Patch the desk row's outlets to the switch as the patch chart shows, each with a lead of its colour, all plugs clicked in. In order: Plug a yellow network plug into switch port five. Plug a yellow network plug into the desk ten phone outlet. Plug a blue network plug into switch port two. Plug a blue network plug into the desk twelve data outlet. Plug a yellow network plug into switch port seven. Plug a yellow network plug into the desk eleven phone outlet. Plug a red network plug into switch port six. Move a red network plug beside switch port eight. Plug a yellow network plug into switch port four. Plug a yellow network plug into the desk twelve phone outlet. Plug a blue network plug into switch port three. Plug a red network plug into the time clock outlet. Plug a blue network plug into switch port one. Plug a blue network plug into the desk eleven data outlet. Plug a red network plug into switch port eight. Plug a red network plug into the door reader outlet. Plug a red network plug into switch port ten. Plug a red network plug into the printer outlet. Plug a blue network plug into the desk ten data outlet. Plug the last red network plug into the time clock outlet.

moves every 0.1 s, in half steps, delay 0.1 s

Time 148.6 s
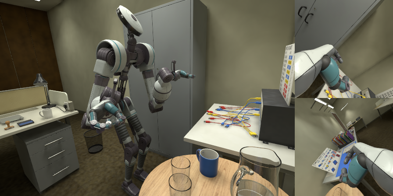C515 R468556364565534432428500430007t524539633i526577636m509554593e390601493 L588540527595529490489500401035t522480640i523404642m509446593e511607580

L552548451507550525500
L554548450508550523500e519504535
L556548451508550523500e548498543
L557550450511550522500e553494542
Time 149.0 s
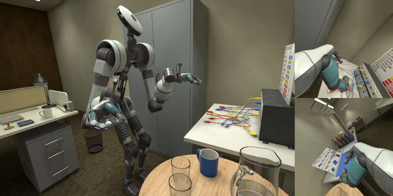C515 R467556364565534433428500430007t524539633i526577636m509554593e390601493 L599552514579547461455500411035t523480640i523404642m509446593e515608587

L558550448515550520500e551492535
L557550447516548519500e558488536
L558550445517548517500e593476552
L561552445519548515500e598470551
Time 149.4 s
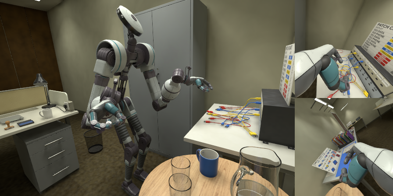C515 R468556364565534432428500430007t524539633i526577636m509554593e390601493 L611564501553563444427500432035t523480640i523404642m509446593e530605595

L563558444519546515500
L562560439518546513500e551480504
L562562436519544508500e553478498
L563566434518540505500e560472498
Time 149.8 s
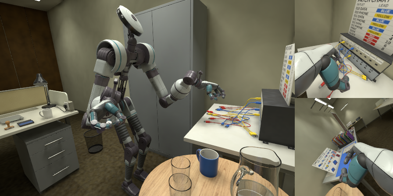C515 R468556364565534432428500431007t524539633i526577636m509554593e390602493 L623578488526576441408500460035t523480640i523404642m509446593e544599597

L565570435517538504500e561466494
L563576434514532505500e550470484
L560580439510524502500e537476475
L548578448e518488474
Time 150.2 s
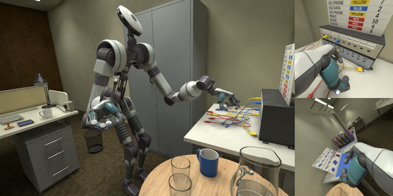C515 R468556364565534432428500431007t524539633i526577636m509554593e390601493 L636595474508584447401500484035t523480640i523404642m509446593e555593593

L535570461
L520560478
L510544490
L503524495
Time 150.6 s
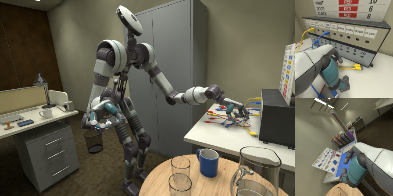C515 R468556364565534432428500431007t524539633i526577636m509554593e390601493 L642610467506585448401500487035t523480640i523404642m509446593e555593589

hold
hold
hold
L499522487
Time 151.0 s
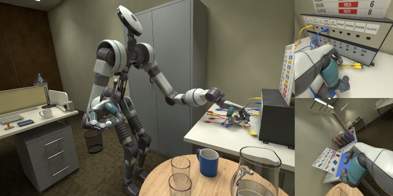C515 R468556364565534432428500431007t524539633i526577636m509554593e390601493 L643612467507585447401500487035t523480640i523404642m509446593e555593589

L502540477
L500540478
L500526486
L496516478e504494488
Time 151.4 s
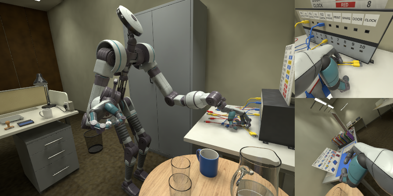C515 R468556364565534432428500431007t524539633i526577636m509554593e390601493 L643619463507585447401500487035t523480640i523404642m509446593e553593585

L495506469e519486487
L492500463e526482487
L488502465e517486483
L481500472e501494484
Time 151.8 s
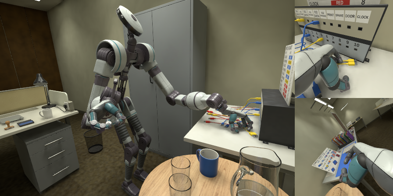C515 R468556364565534432428500431007t524539633i526577636m509554593e390601493 L641620455507585447401500487035t523480640i523404642m509446593e557590582

L473500479e502498494
L464500489e498504506
L460500499
L459500503
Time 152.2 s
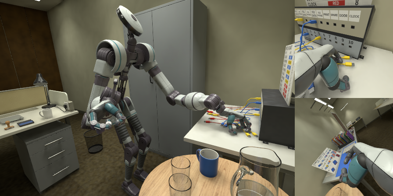C515 R468556364565534432428500430007t524539633i526577636m509554593e390601493 L633620453507585447401500487035t524480640i523404642m509446593e555591582

L465498505
L482488505
L499476502500502500500t500499497i501502497
L510474502497510500500t501495493i502505493
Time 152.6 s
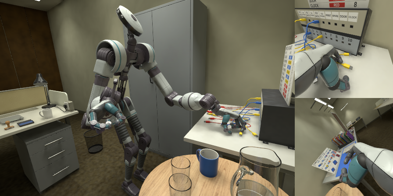C515 R468556364565534432428500430007t524539633i526577636m509554593e390601493 L629617454507585447401501487034t524480639i523404641m509446593e554593584

L514480505492518501500t501492494i502508494
L522488510486528500500t500490496i501509497e534486553
L528498512481536499500t500491499i501510500e542480566
L530504513482534502500i501510501e543476561
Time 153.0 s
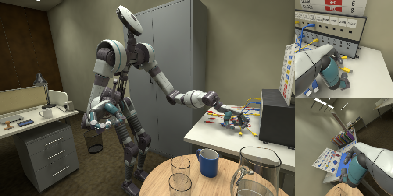C515 R468556364565534433428500430007t524539633i526577636m509554593e390601493 L633614455496580440400501507018t524469633i525415635m509446593e560590593

L526506511483530503500t500496500i500505500
L523508509486522502500t500495500i500504500
L520508509491514503500t500502499i500503498m500500499
L513504506t501496497i502510496m500500497
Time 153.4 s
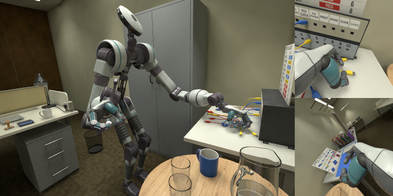C515 R468556364565534432428500430007t524539633i526577636m509554593e390601493 L637616456484574434403500523010t524464633i526422635m509446593e567585601

Lt500501500i500501500m499500500
L500502500t500498501i500497502m500500501
Lt500500501i500497501
L498502496498504499500t500500501i500498501
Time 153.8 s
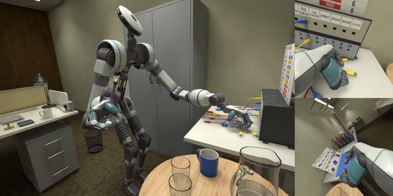C515 R468556364565534432428500430007t524539633i526577636m509554593e390601493 L638616457484573434403500524008t524463633i527423635m509446593e568584601

L491512481498520499500t500499500i499500500
L486522468500532500500i499499500
L489520470500524500500t500498500
L489520480
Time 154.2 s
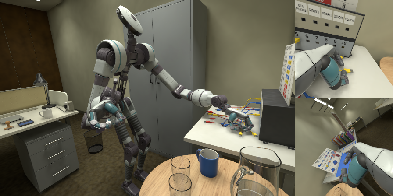C515 R468556364565534432428500431007t524539633i526577636m509554593e390601493 L635619451473573437408500539008t524462633i526423635m509446593e574579599

L491516489
L496508495t500499500i500501500
L500504497t500496500i501504500
hold
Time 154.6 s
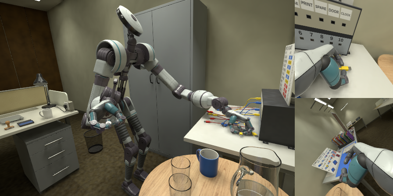C515 R468556364565534432428500431007t524539633i526577636m509554593e390601493 L634622450473573437408500540005t525460633i527424635m509446593e573580598

Lt499496500i500504500
Lt499501500i499500500
Lt500494497i501507497m500500498
Lt502486493i503514493m500501496
